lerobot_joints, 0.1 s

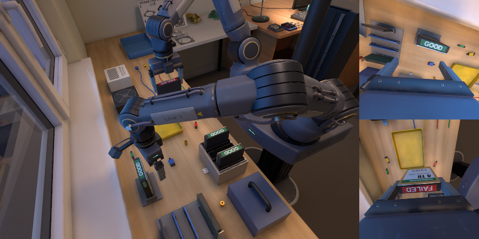R joints 7 17 20 105 -28 66 -65, 418 -198 290, 0 0 -100, -100 -2 0, 101. L joints -5 58 23 65 -40 72 -133, 587 66 200, 0 0 -100, 19 -98 0, 110. Torso joints 551. Base. Camera 603 446 751, -22 -67 -71, -91 40 -9
{"right_j1.pos": 7.0, "right_j2.pos": 17.2, "right_j3.pos": 20.4, "right_j4.pos": 105.4, "right_j5.pos": -28.2, "right_j6.pos": 65.7, "right_j7.pos": -65.2, "right_grip.pos": 92, "left_j1.pos": -5.0, "left_j2.pos": 57.5, "left_j3.pos": 22.6, "left_j4.pos": 65.0, "left_j5.pos": -40.0, "left_j6.pos": 72.1, "left_j7.pos": -133.1, "left_grip.pos": 100, "t1.pos": 551.0, "forward.pos": 0.0, "left.pos": 0.0, "turn_left.pos": 0.0}

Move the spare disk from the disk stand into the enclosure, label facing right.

{"right_j1.pos": 12.5, "right_j2.pos": 18.5, "right_j3.pos": 18.0, "right_j4.pos": 101.2, "right_j5.pos": -28.6, "right_j6.pos": 65.7, "right_j7.pos": -74.1, "right_grip.pos": 83, "left_j1.pos": -7.9, "left_j2.pos": 64.6, "left_j3.pos": 23.8, "left_j4.pos": 52.3, "left_j5.pos": -41.6, "left_j6.pos": 77.1, "left_j7.pos": -144.0, "left_grip.pos": 100, "t1.pos": 551.2, "forward.pos": -0.1, "left.pos": 0.0, "turn_left.pos": 0.0}
